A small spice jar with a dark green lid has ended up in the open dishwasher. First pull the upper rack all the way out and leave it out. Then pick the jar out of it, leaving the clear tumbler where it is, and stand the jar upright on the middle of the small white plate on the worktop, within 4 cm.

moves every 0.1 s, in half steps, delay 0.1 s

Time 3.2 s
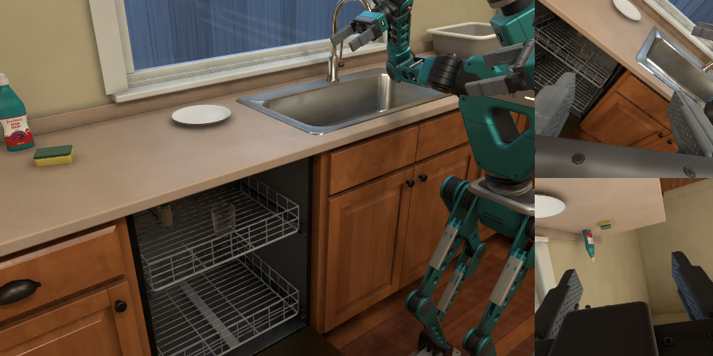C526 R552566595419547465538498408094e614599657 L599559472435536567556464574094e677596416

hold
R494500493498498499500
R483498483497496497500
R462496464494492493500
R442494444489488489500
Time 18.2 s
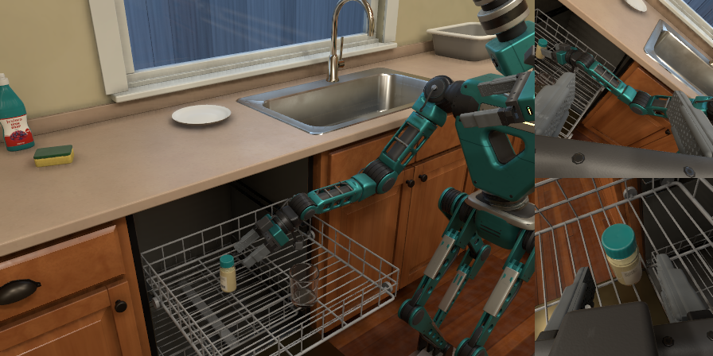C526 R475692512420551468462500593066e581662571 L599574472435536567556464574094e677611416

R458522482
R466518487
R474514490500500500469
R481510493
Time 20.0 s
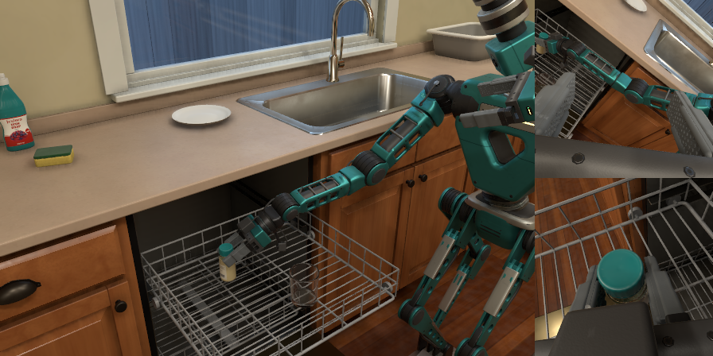C526 R464686506421552468462500593043e571650561 L599574472435536567557464574094e677611416

R518430453
R517444449
R515458456
R512476468
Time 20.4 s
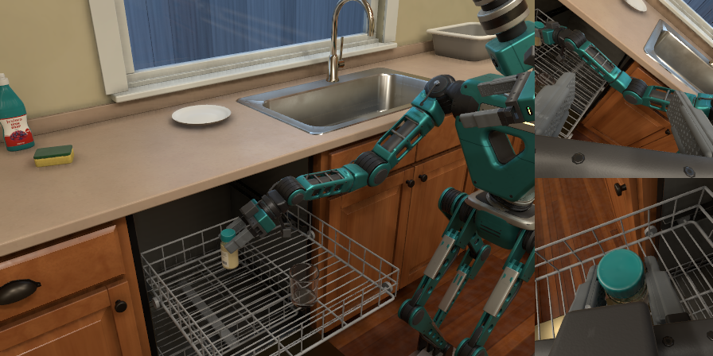C526 R468670498421552468463500593043e572648557 L599574472435536567557464574094e677611416

R507486481
R504494491
hold
hold
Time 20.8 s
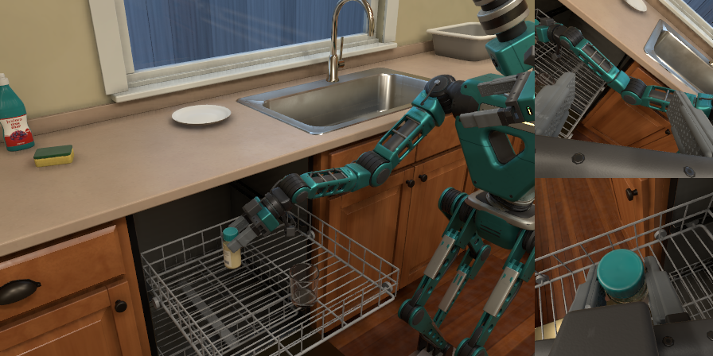C526 R470667493421552468462500593043e572647554 L599574472435536567556464574094e677611416

R497484501
R493464502500502500500
R484436502500506500500
R480414503500508500500
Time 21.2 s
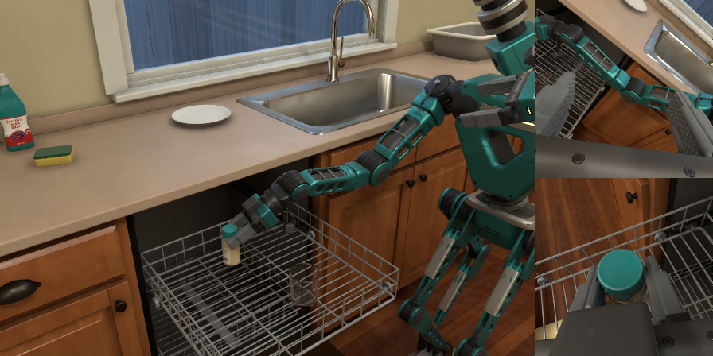C526 R469663493421552468463500593043e571646554 L599574472435536567556464574094e677611416

R478400502500508500500
R477396504500510500500
R474394505500512500500
R474394505499512502500
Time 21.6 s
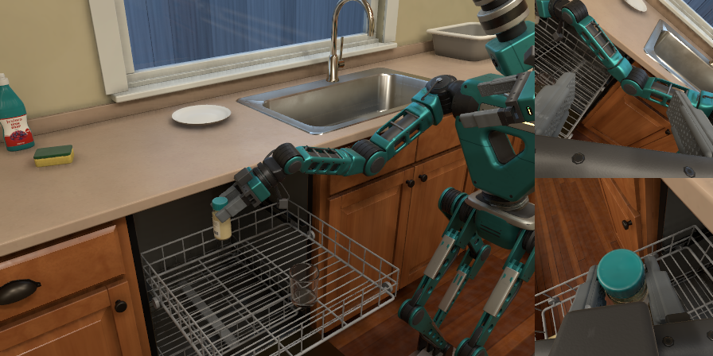C526 R464642493419552474469500595043e566634549 L599574472435536567556464574094e677611416

R476394508499512502500
R477396515500514500500
R475400531500514500500
R474410552500514500500
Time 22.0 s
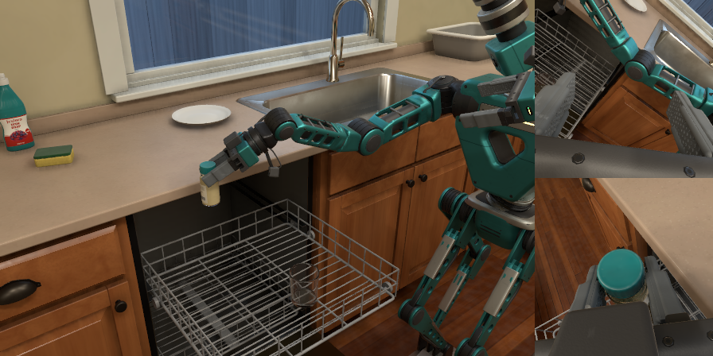C526 R458619496416552482479500598043e561616545 L599574472435536567556464574094e677611416

R476430574500516500500
R478450592500516500500
R480470602500516500500
R484484609500516500500
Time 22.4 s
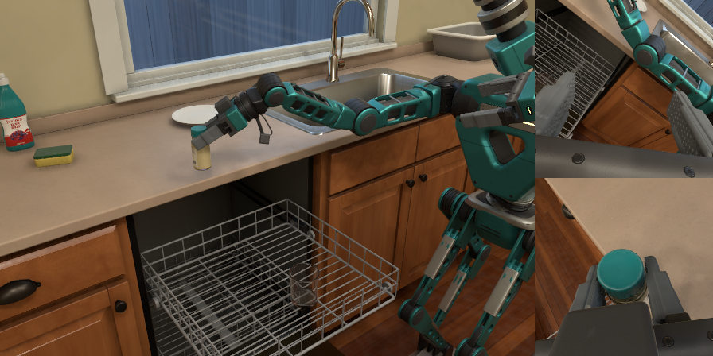C526 R453603511415552492490500600043e558605549 L599574472435536567557464574094e677611416

R486494610502514501500
R488496611501514503500
R488496609500516500500
R486496608500516500500
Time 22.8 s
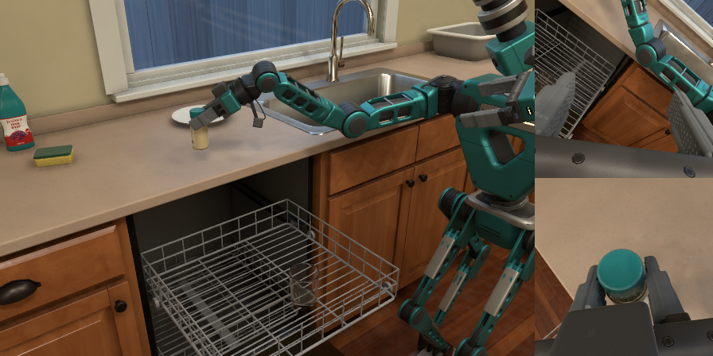C526 R449600536414551502502500600043e554611559 L599574472435536567556464574094e677611416

R488496609500514500500
R488498611500514500500
R488496611500514500500
R486496608500512500500
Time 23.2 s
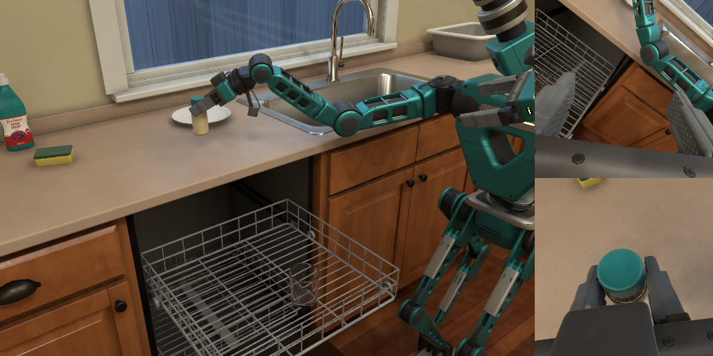C526 R446600561415552511513500599043e552613570 L599574472435536567556464574094e677611416

R486496608500510500500
R488496609500510500500
R488496609500508500500
R488494609502506501500
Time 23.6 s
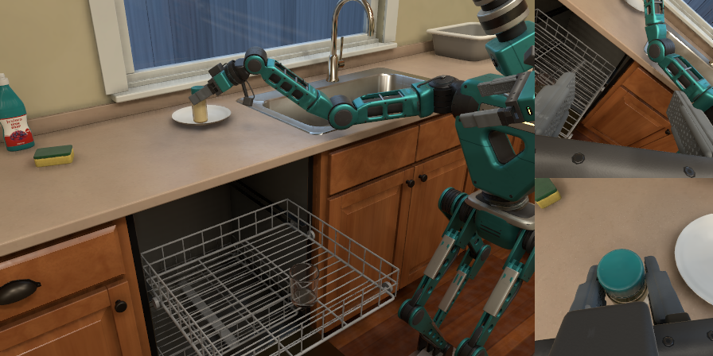C526 R443599585417552518522500598043e551611580 L599574472435536567557464574094e677611416

R489496607
R487496606
R487498606
R489506603
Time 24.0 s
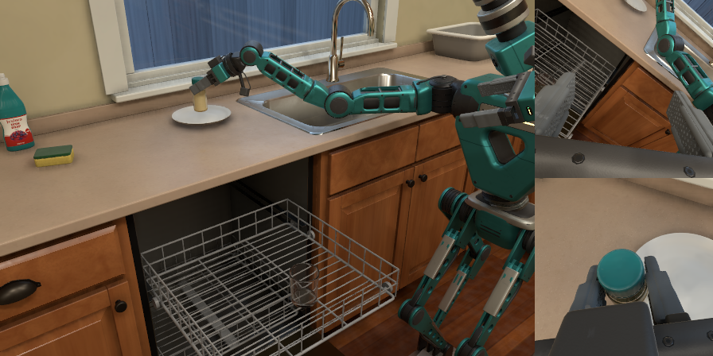C526 R440599609417552521524499597043e550605591 L599574472435536567556464574094e677611416

R491526580
R494542555
R496540528
R500528511
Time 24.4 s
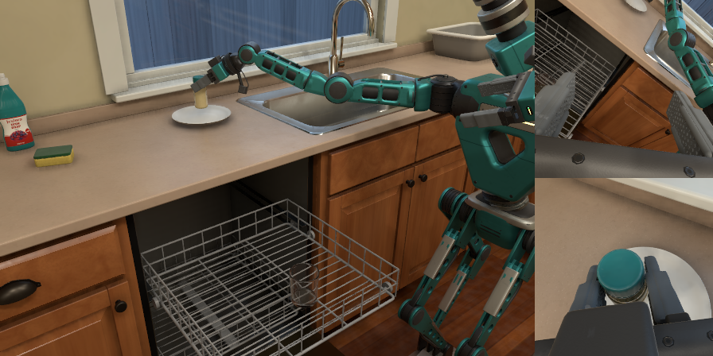C526 R438604627417552521524500597043e552599599 L599574472435536567556464574094e677611416

R501512503
hold
hold
hold
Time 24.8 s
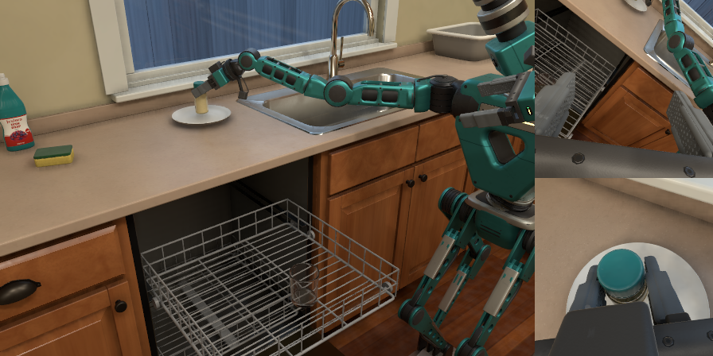C526 R438608629417552521524499597043e552602600 L599574472435536567556464574094e677611416

hold
hold
R499498497
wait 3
R500510500
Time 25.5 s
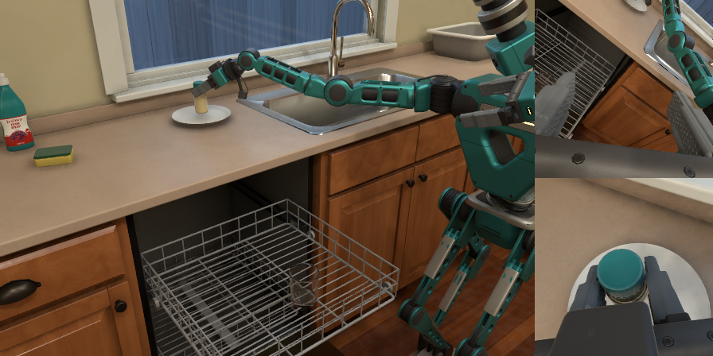C526 R438608629417552521524499597043e552601600 L599574472435536567556464574094e677611416

R500518500
R500520500
R502518501
R502514501
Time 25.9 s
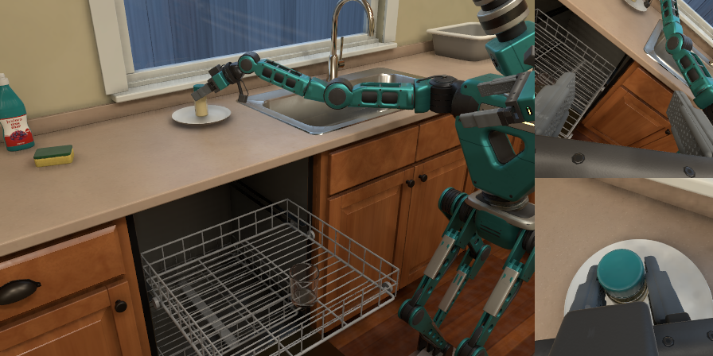C526 R438611629417552521524499597043e552604600 L599574472435536567556464574094e677611416

R500508500
hold
R500502500498500499500
hold
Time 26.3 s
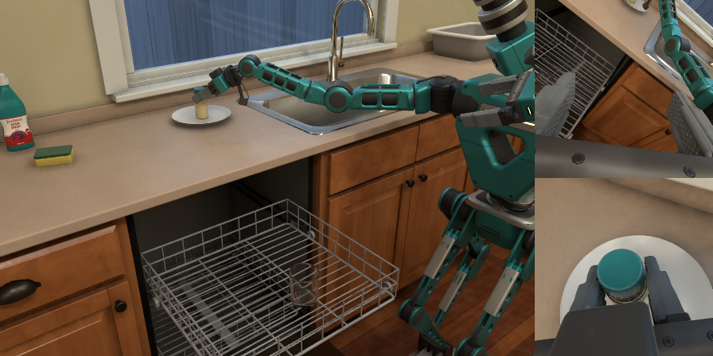C526 R438613629417551521524499597043e552606600 L599574472435536567557464574094e677611416

hold
R501502498500500500510
hold
hold
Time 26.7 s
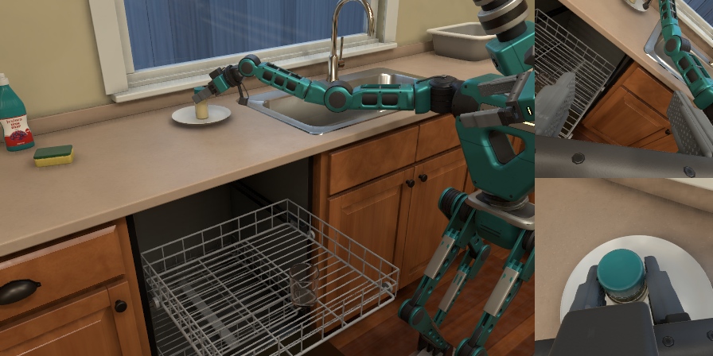C526 R438613629417551521524500597043e552607600 L599574472435536567556464574094e677611416

hold
R500498500500500500533
R506490500
R514478497
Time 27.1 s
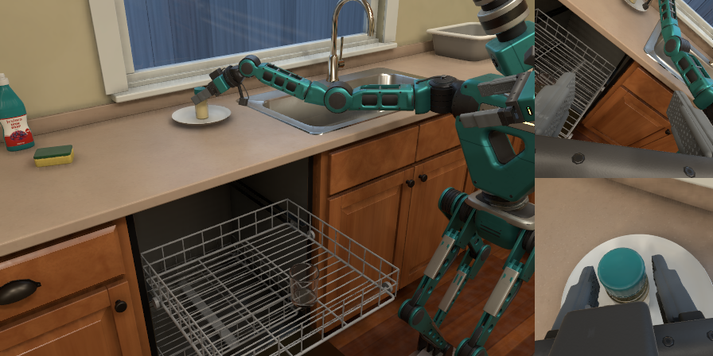C526 R438613629417552521524500597061e552607600 L599574472435536567556464574094e677611416

R528462494
R540444490
R545430487
R544422487
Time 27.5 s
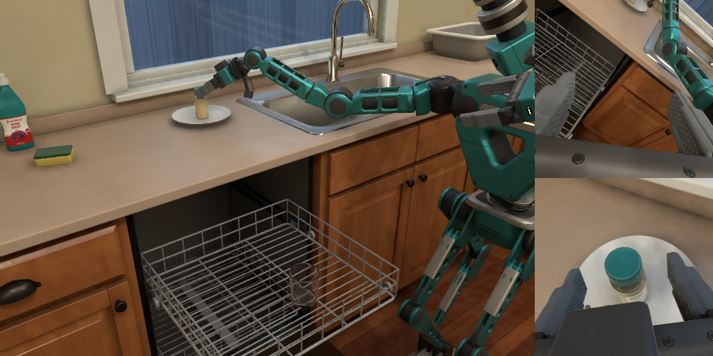C526 R444605627417551521524500597086e553612601 L599574472435536567556464574094e677611416

R540424490
R535432492
R523452496
R514470497
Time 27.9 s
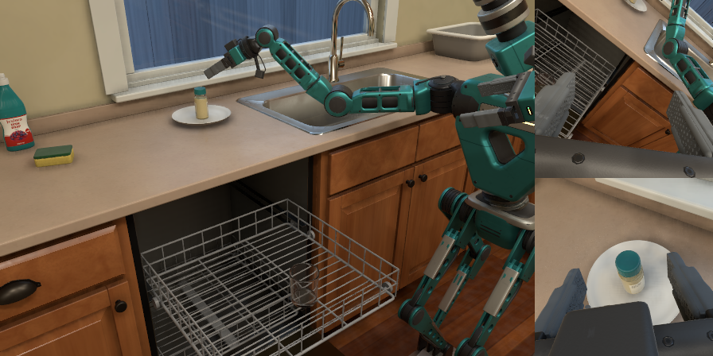C526 R453588625417551521524500597086e552609600 L599574472435536567557464574094e677611416

R505486498
hold
R500500500
hold
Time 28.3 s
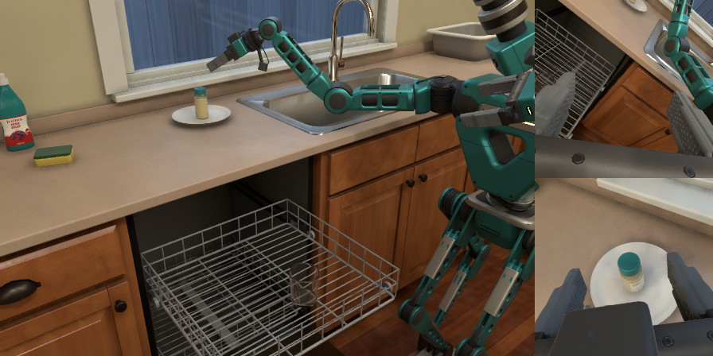C526 R455584624417552521524500597086e552607600 L599574472435536567557464574094e677611416

hold
hold
hold
hold
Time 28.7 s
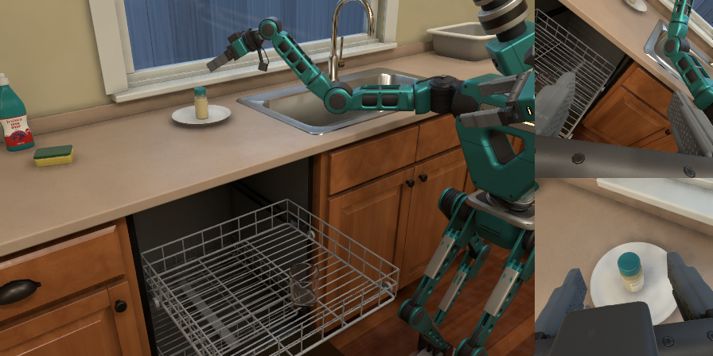C526 R455584624417552521524500597086e552607600 L599574472435536567556464574094e677611416

hold
hold
hold
hold
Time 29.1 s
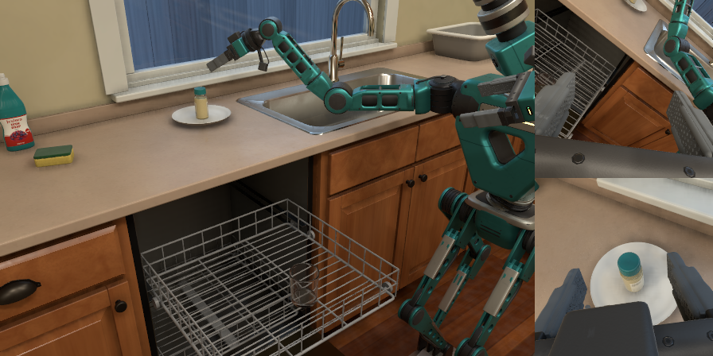C526 R455584624417552521524500597086e552607600 L599574472435536567556464574094e677611416

done
